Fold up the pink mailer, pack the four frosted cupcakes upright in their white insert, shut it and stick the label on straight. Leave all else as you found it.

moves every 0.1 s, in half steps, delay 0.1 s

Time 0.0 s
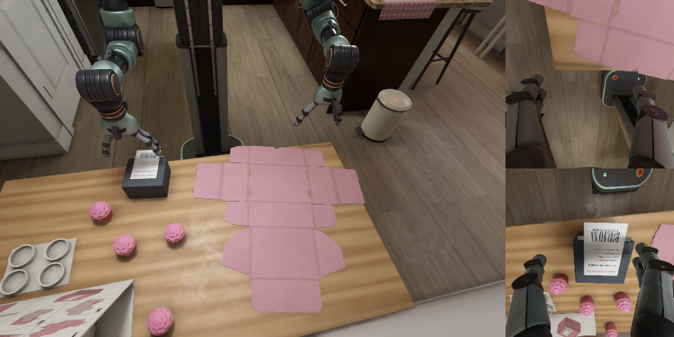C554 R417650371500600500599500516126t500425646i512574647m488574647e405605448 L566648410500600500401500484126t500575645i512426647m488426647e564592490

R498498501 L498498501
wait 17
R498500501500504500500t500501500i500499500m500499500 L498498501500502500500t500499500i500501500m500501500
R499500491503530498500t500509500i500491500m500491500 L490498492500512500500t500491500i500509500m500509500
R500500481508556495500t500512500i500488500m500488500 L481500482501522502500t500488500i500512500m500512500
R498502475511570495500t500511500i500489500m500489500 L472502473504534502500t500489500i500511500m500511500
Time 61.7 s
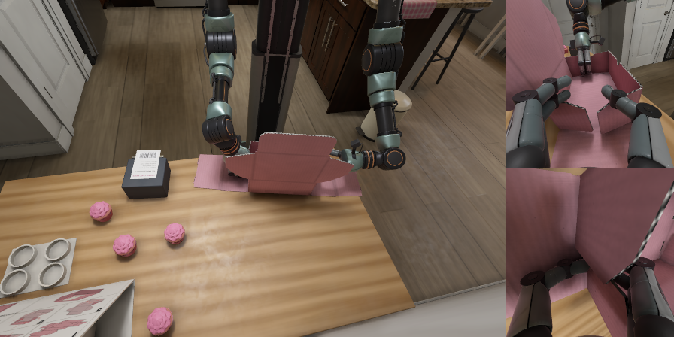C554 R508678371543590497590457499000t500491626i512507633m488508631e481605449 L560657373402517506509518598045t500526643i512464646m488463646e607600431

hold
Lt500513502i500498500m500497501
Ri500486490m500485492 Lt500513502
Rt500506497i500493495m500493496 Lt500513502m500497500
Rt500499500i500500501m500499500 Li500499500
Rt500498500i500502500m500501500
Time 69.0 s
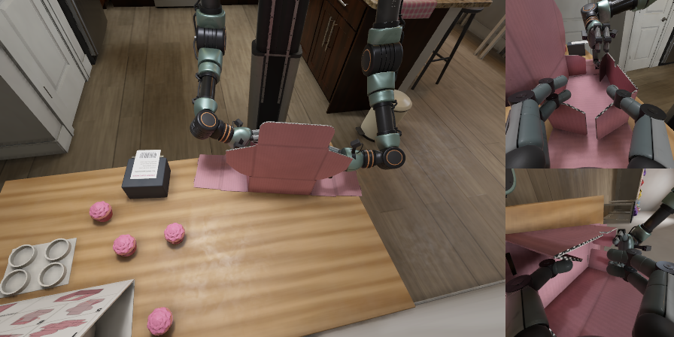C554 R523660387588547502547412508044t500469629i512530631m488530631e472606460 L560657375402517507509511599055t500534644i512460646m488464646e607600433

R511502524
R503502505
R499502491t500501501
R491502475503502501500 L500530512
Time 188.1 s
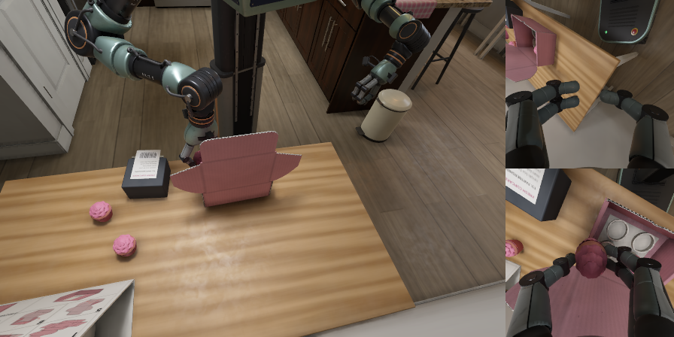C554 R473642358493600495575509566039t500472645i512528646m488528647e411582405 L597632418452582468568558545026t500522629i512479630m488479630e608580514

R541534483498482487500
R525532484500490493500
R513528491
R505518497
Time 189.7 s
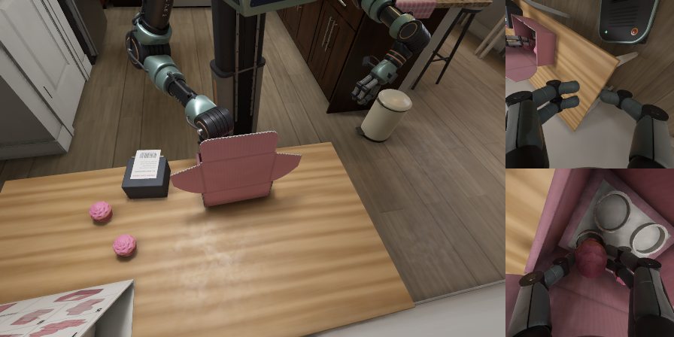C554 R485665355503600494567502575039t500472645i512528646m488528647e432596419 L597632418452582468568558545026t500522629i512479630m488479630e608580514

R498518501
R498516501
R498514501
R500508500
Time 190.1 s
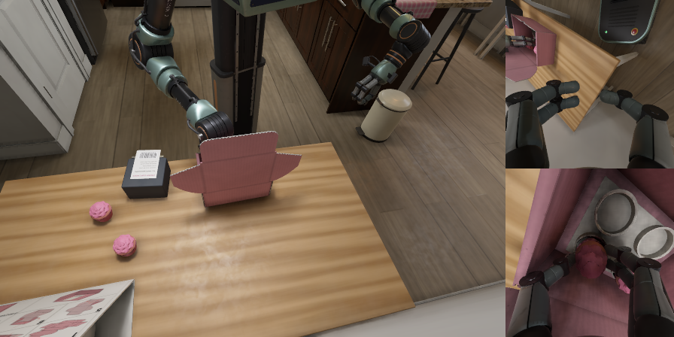C554 R484669355503600494567502574039t500472645i512528646m488528647e434596420 L597632418452582468568558545026t500522629i512479630m488479630e608580514

hold
hold
hold
R499498503t500505499i500496499m500496499
R501498504t500501500i500499500m500499500
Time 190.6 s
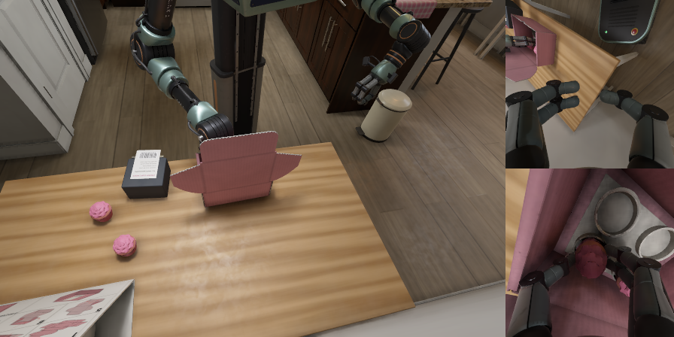C554 R485670355503600494567502575039t500472645i512528646m488528647e434596420 L597632418452582468568558545026t500522629i512479630m488479630e608580514

Rt500498500i500502500m500502500
Rt500497500i500503500m500503500
R498492501t500497500i500504500m500504500
R500484500t500493500i500507500m500507500
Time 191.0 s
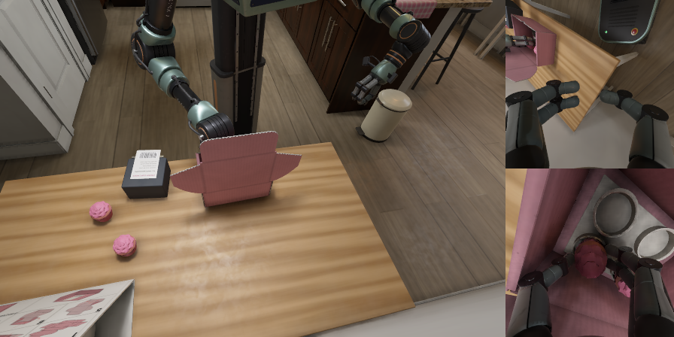C554 R485670355503600494567502575043t500469646i512530647m488530647e435596421 L597632418452582468568558545026t500522629i512479630m488479630e608580514

R500474500
R498466501i500504500m500504500
R497460499
R497458499
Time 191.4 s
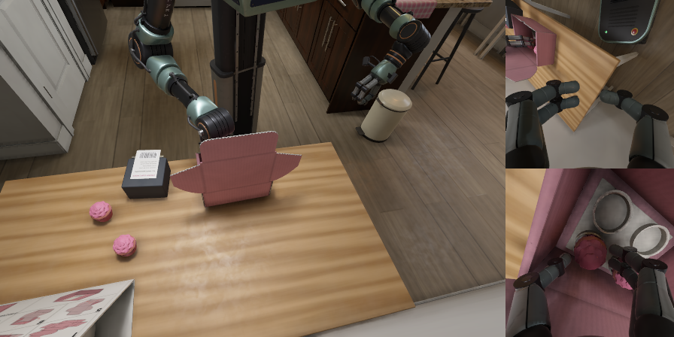C554 R485665356503600494567502575056t500463645i512536647m488536647e433596420 L597632418452582468568558545026t500522629i512479630m488479630e608580514

R498450504
R496442508501502502500
R490444514503512505500
R480450518505522508500
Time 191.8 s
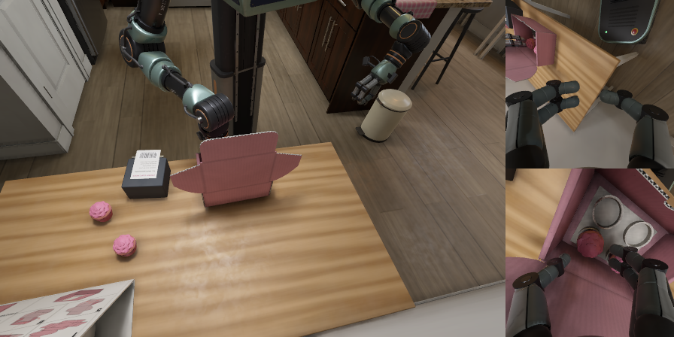C554 R484654356503600494567503574056t500463645i512537647m488536647e428594418 L597632418452582468568558545026t500522629i512479630m488479630e608580514

R477464520505530511500
R478476517506530513500
R486488512505520508500
hold
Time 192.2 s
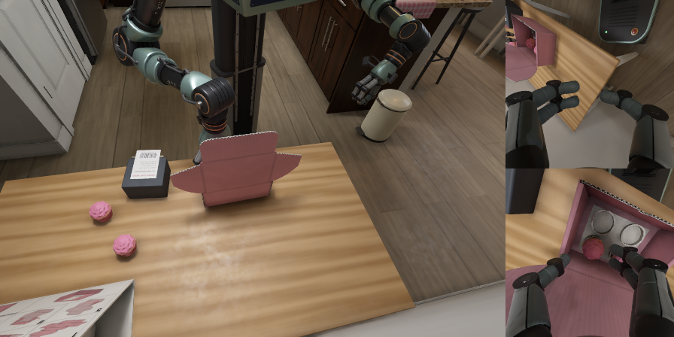C554 R480646360494600498581506559057t500463645i512537647m488536647e426592416 L597632418452582468568558545026t500522629i512479630m488479630e608580514

hold
hold
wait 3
R499500498
hold
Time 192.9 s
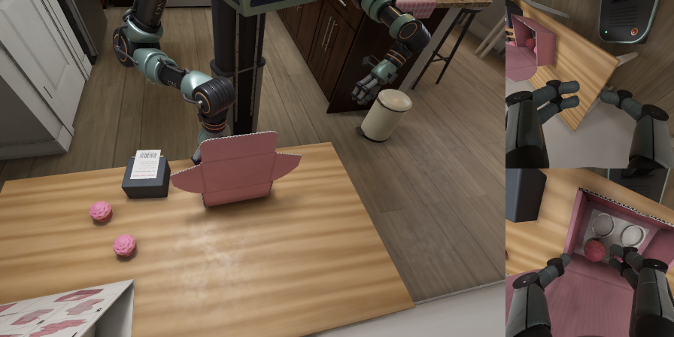C554 R480646361493600499581506558057t500463645i512537647m488536647e426593416 L597632418452582468568558545026t500522629i512479630m488479630e608580514

hold
hold
B497503498
B489512491
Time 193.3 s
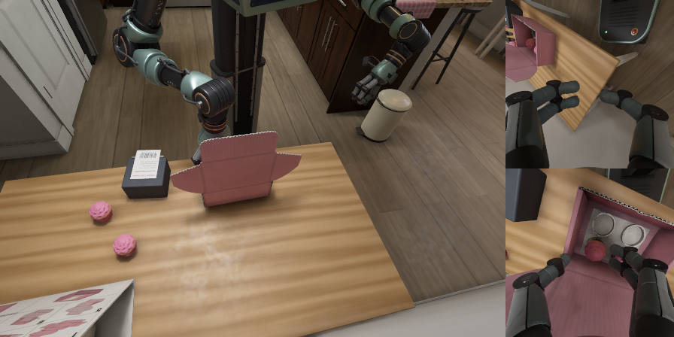C554 R480646360493600499582506558057t500463645i512537647m488536647e426593415 L597632418452582468568558545026t500522629i512479630m488479630e608580514

B478524482
B471532477
B470533476
B476526481
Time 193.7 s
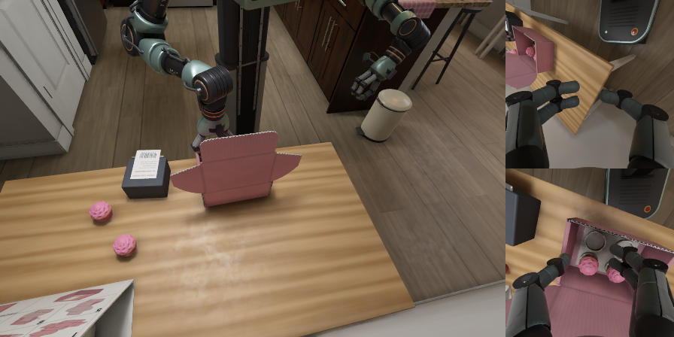C554 R478645379494600499585506552057t500463645i512537647m488536647e428592437 L599632429450582471571558541026t500522629i512479630m488479630e616579524

B487515489
hold
hold
hold
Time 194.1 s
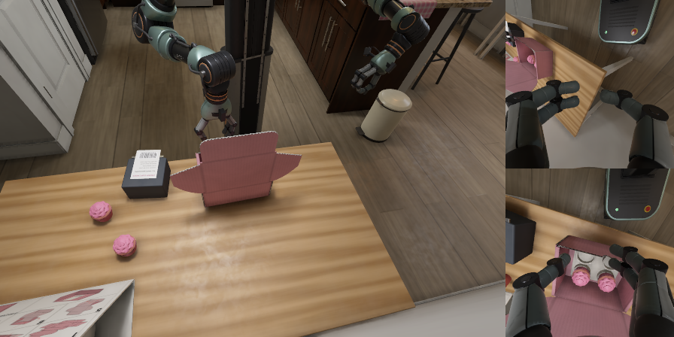C554 R478646384493600499586506551057t500463645i512537647m488536647e429593443 L600632431450582472572558539026t500522629i512479630m488479630e618580526

hold
hold
hold
hold
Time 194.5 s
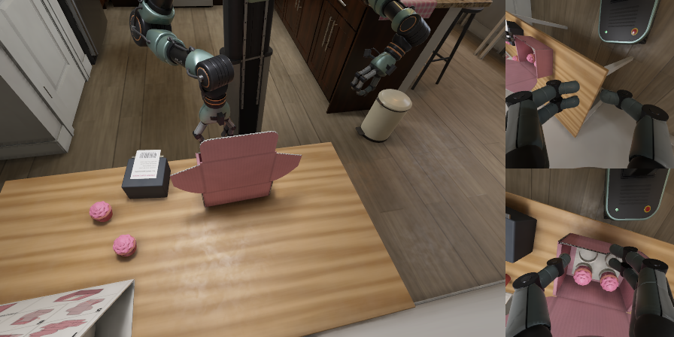C554 R478645384493600499586506551057t500463645i512537647m488536647e429593443 L600632432450582472572558539026t500522629i512479630m488479630e619580526

hold
hold
R495500496t500499500m500501500
R483498489499502503500t500491500i500509500m500509500
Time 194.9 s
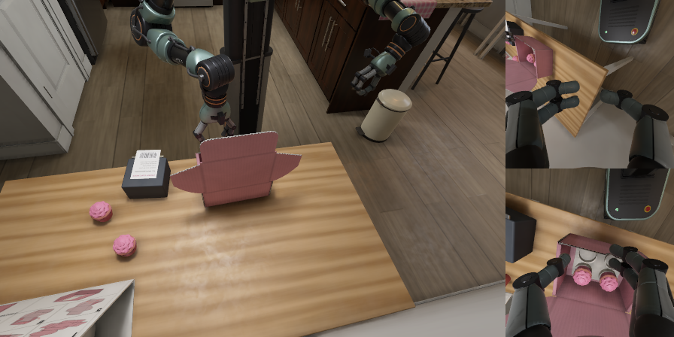C554 R478646383493600500586506551057t500463645i512537647m488536647e429593443 L600632431450582472572558539026t500522629i512479630m488479630e619580526

R470496479502504506500t500490500m500510500
R454496463504504509500t500492500i500508500m500508500
R439498451503506512500
R424498439503510512500
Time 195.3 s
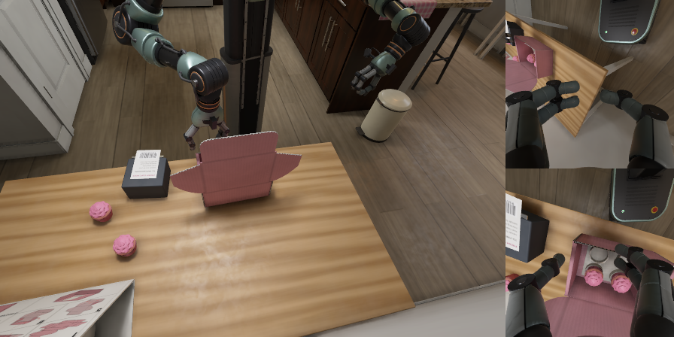C554 R470645378488599501587510549074t500454646i512545647m488545647e421589434 L600632432450582472572558539026t500522629i512479630m488479630e619580526

R418498437505512511500
R412498431506514513500
R413500430505514511500
R415502429503516508500
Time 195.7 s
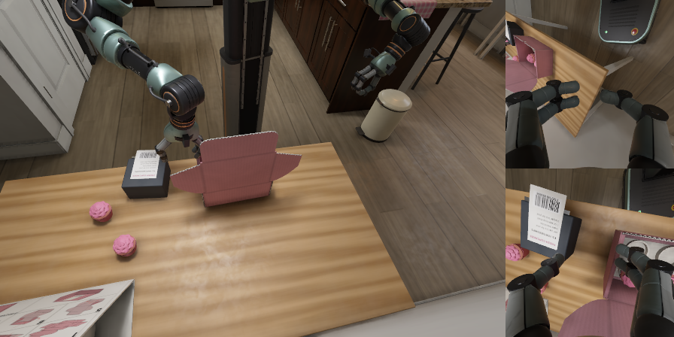C554 R450645362478597507590517540075t500453646i512546647m488546647e406568409 L600632431450582472572558539026t500522629i512479630m488479630e619580526

R415504429501518504500
R417504425499522503500
R423504419497524499500
R436504413492526496500
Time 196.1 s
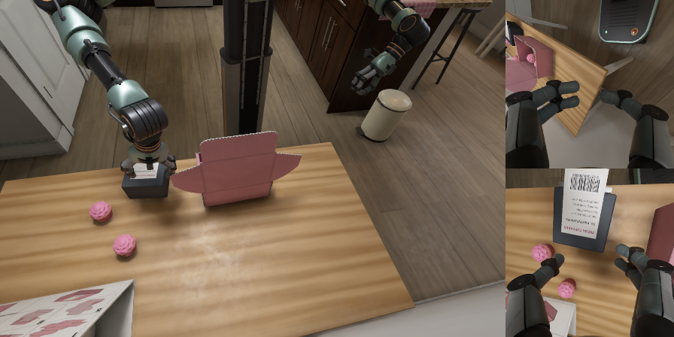C554 R432647345478597511595518525075t500453646i512546647m488546647e404560400 L600632431450582472572558539026t500522629i512479630m488479630e619580526

R446502406490528495500
R460502399487530492500
R473500396485532491500
R484500403486532493500
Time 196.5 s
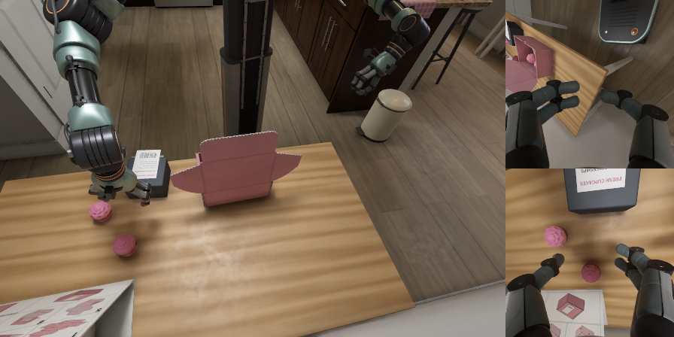C554 R423647323487599507599513501075t500453646i512546647m488546647e412568394 L600632431450582472572558539026t500522629i512479630m488479630e619580526

R491498413488528493500
R497498430488522493500
R498498446490516495500
R499498472494508499500
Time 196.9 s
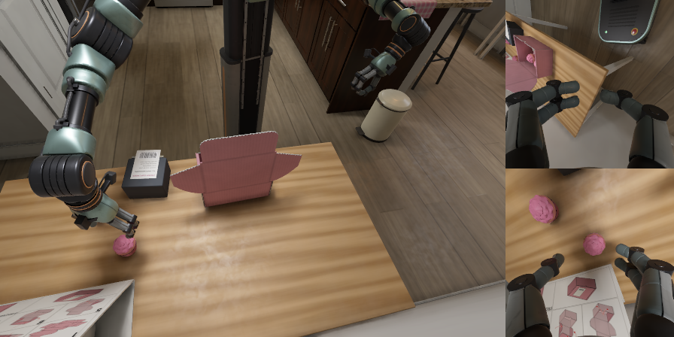C554 R421647307493600502598507483075t500453646i512546647m488546647e423573384 L600632431450582472572558539026t500522629i512479630m488479630e619580526

hold
hold
hold
hold
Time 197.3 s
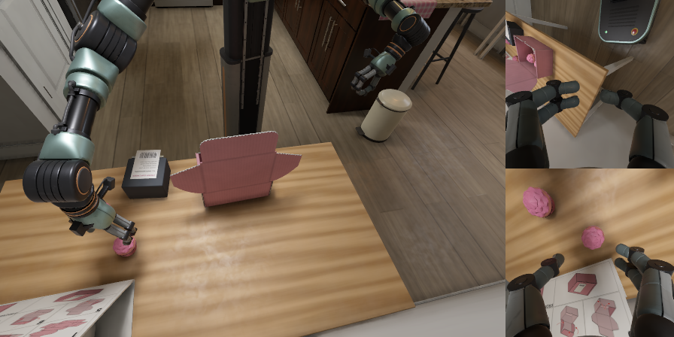C554 R421647306493600502598507482075t500453646i512546647m488546647e424573383 L600632431450582472572558539026t500522629i512479630m488479630e619579526

hold
R502496503
hold
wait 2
R501514504
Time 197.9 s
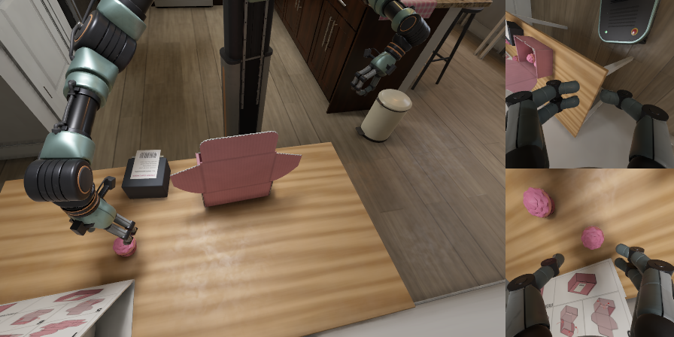C554 R421647306493600501598507482075t500453646i512546647m488546647e424573384 L600632431450582472572558539026t500522629i512479630m488479630e619580526

R501532504
R501546504
R501548504498502501500
R499544503
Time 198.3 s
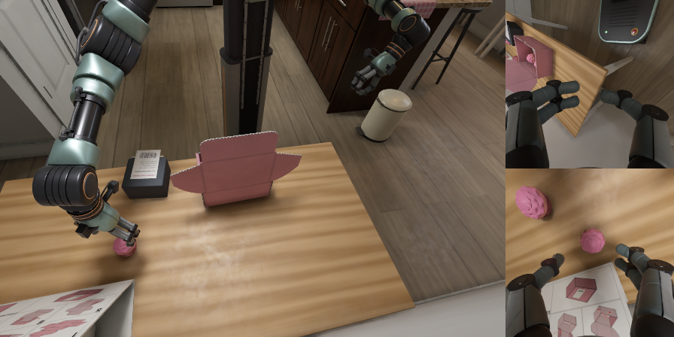C554 R421653307493600502598507482075t500453646i512546647m488546647e427576383 L600632431450582472572558539026t500522629i512479630m488479630e619580526

R499538503
R499534503
R499532503
R501534502
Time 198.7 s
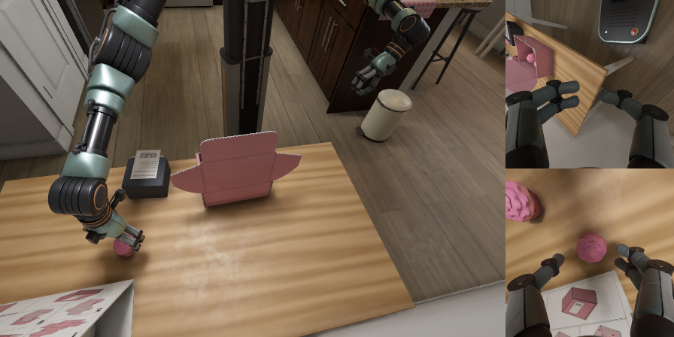C554 R421664307493600501598508481075t500453646i512546647m488546647e433579381 L600632431450582472572558539026t500522629i512479630m488479630e619579526

R501532502
R501526502
R499520503
R498510501
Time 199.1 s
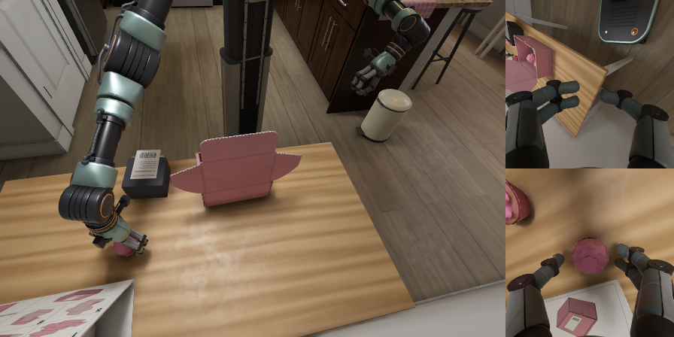C554 R421670307493600501598507481075t500453646i512546647m488546647e438579378 L600632431450582472572558539026t500522629i512479630m488479630e619579526

hold
hold
hold
Rt500508500i500492500m500492500
Rt500512500i500488500m500488500
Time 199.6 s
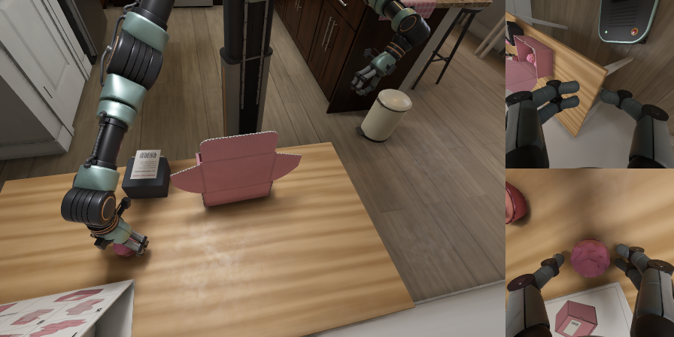C554 R421671307492600501598508481075t500453646i512546647m488546647e439579377 L600632431450582472572558539026t500522629i512479630m488479630e619579526

Rt500512500i500488500m500488500
Rt500512500i500488500m500488500
Rt500512500i500488500m500488500
Rt500501500i500499500m500499500
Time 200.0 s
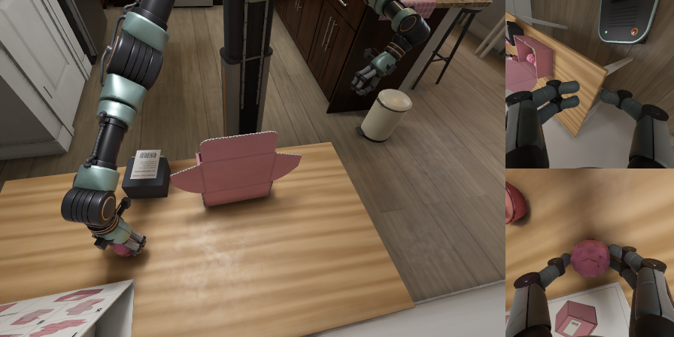C554 R421671307492600501598508481051t500465646i512534647m488534647e439579377 L600632431450582472572558539026t500522629i512479630m488479630e619579526

R499498503t500505498i500497499m500497499
Rt500510497i500494498m500494498
Rt500511497i500492498m500493498
Rt500512497i500490498m500491498
hold
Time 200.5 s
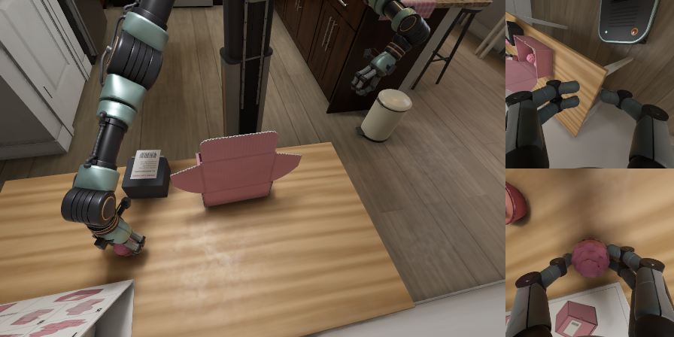C554 R421671307492600501598508481047t500468645i512532646m488532647e439579377 L600632431450582472572558539026t500522629i512479630m488479630e619579526

Rt500511498
hold
hold
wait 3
Rt500510498i500491499m500491499
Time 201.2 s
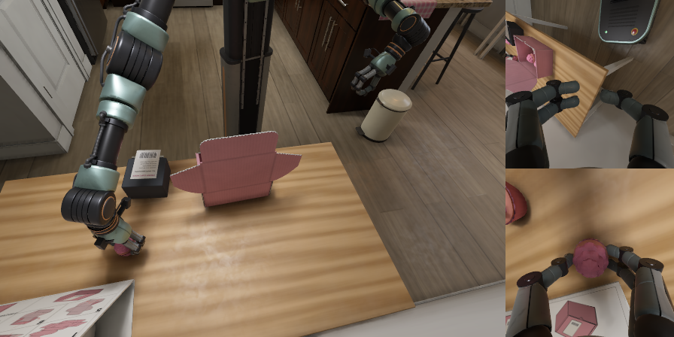C554 R421671307492600501598508481042t500470645i512530646m488529646e439579377 L600632431450582472572558539026t500522629i512479630m488479630e619579526

hold
hold
hold
R499486503
R499472503
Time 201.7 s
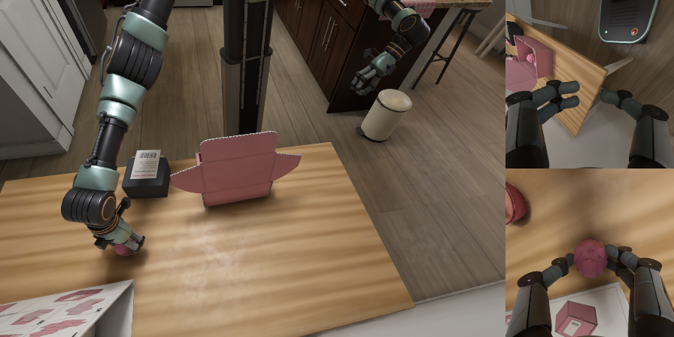C554 R421671307492600501598508481041t500470645i512529647m488528647e439579377 L600632431450582472572558539026t500522629i512479630m488479630e619579526

R499460503
R499452503
R499438510501498502500
R501432523505498504500
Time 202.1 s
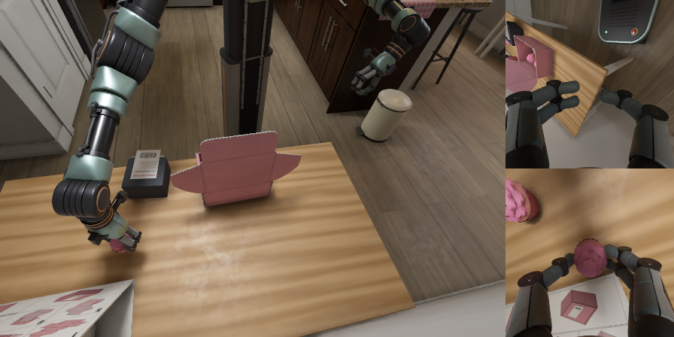C554 R421661307492600501598508482040t500471645i512529647m488528646e430578383 L600632431450582472572558539026t500522629i512479630m488479630e619579526

R504432546507496507500t500511498i500491498m500492498
R507440565508496512500
R512448583509494513500
R518458596510494515500
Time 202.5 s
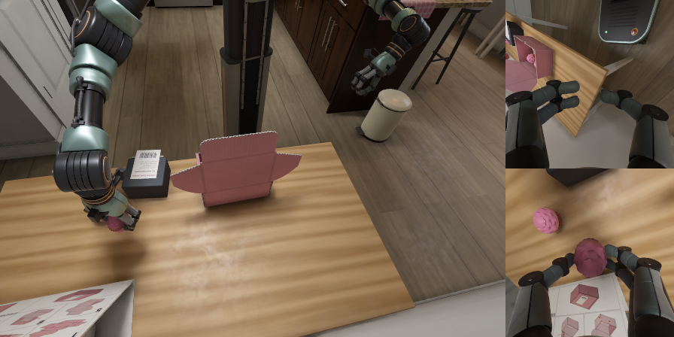C554 R423648320483598506597517486039t500471645i512528646m488528646e416571392 L600632431450582472572558539026t500522629i512479630m488479630e619579526

R524468606510494515500
R531476609512496514500
R540482605509498511500
R549484597505500508500
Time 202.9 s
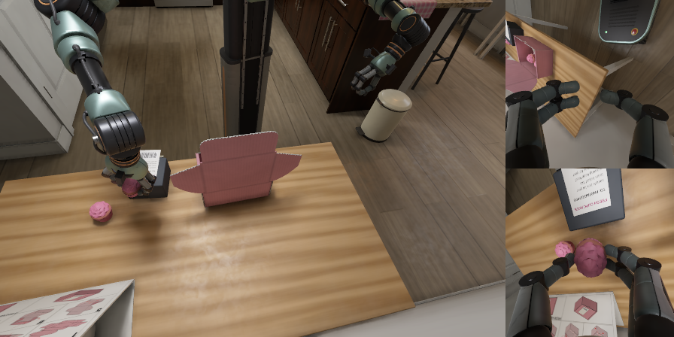C554 R428643340473596511596528491039t500471645i512528646m488527646e406562398 L600632431450582472572558539026t500522629i512479630m488479630e619580526

R566484586502502503500
R580484574498506497500
R591486562496510493500
R596488552493512490500
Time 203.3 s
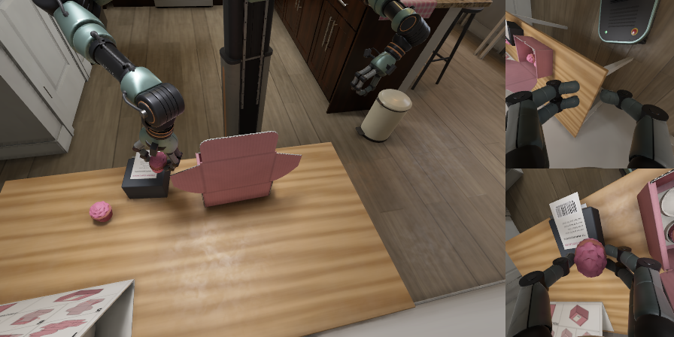C554 R443640357472595511595529488039t500472645i512528646m488527646e403559401 L600632431450582472572558539026t500522629i512479630m488479630e619580526

R599494545491514487500
R598502541490516485500
R595514536491518482500
R588528533491518482500
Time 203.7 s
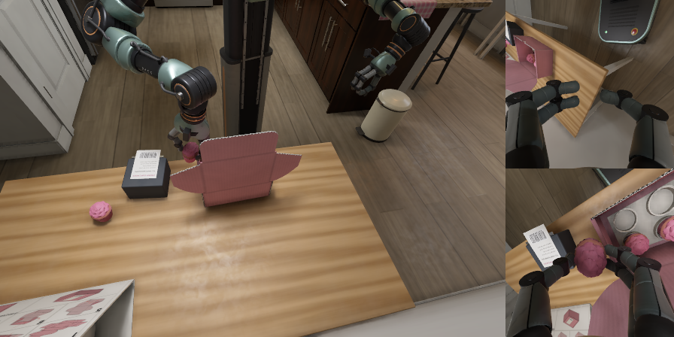C554 R468641367485599506595516474039t500472645i512528646m488527646e418585417 L600632431450582472572557539026t500522629i512479630m488479630e619580526

R567536526491516487500
R550540518495512492500
R531540511497508495500
R516534506
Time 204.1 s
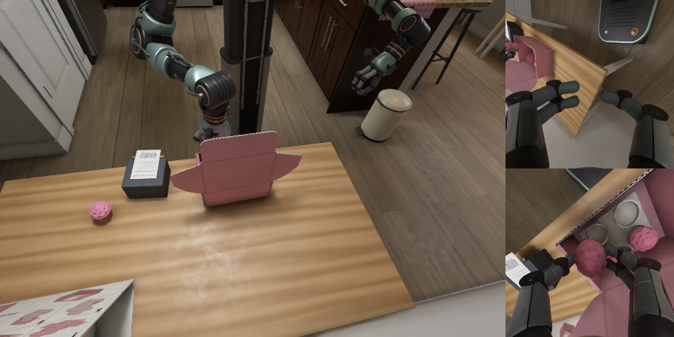C554 R480649371493600503593508465039t500472645i512528646m488527646e434597430 L600632431450582472572558539026t500522629i512479630m488479630e619580526

R505520504
hold
R498500501
hold
R498502501
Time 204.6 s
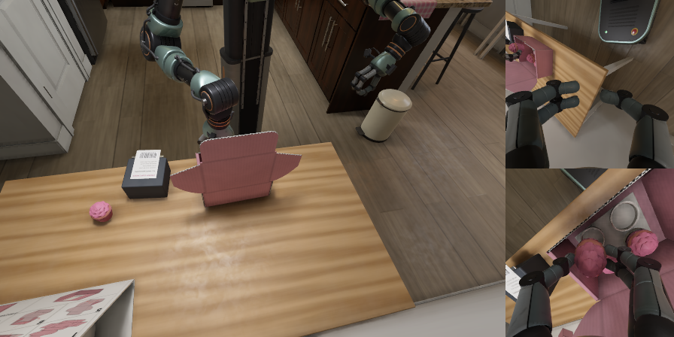C554 R481652371493600503593508464039t500472645i512528646m488527646e437598433 L600632431450582472572558539026t500522629i512479630m488479630e619580526

R497512499
R497526499
R498536501500498500500
R498540501
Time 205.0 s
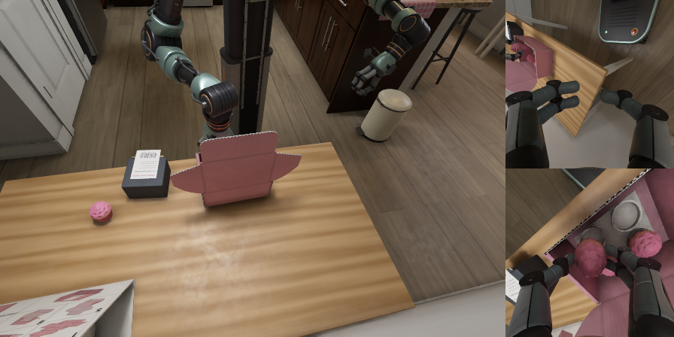C554 R481655371493600503593508465039t500472645i512528646m488527646e438599433 L600632431450582472572558539026t500522629i512479630m488479630e619580526

R498538501
R500534500
R500528500
R498522501
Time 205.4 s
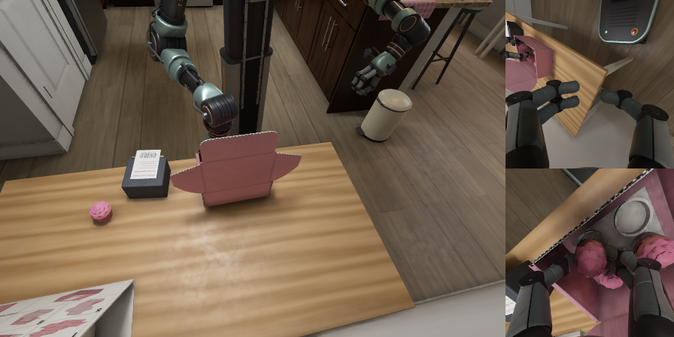C554 R481663371493600503593508465039t500472645i512528646m488527646e441600435 L600632431450582472572558539026t500522629i512479630m488479630e619580526

R498518501
R498518501
R498516501
R498514501
